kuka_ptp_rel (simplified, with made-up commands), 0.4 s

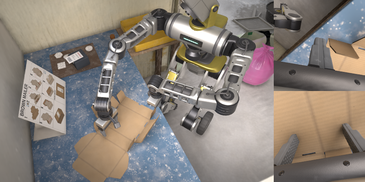R joints 88 13 -109 44 103 -75 -63, 594 -151 14, 0 0 -100, 100 5 0, 85. L joints 88 14 -96 96 -83 85 -5, 361 -10 62, -17 -1 -99, 98 5 -17, 0. Torso joints 255. Base. Camera 887 305 975, -46 -40 -79, -60 80 -5

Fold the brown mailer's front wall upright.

R: PTP_REL {A1 -0.08, A2 -0.01, A3 0.02, A4 -0.04, A5 -0.05, A6 0.04, A7 -0.02}
R: GRIP(85.1)
L: PTP_REL {A1 -0.17, A2 -0.04, A3 -0.14, A4 -0.16, A5 -0.16, A6 -0.16, A7 -0.12}
L: GRIP(0.1)
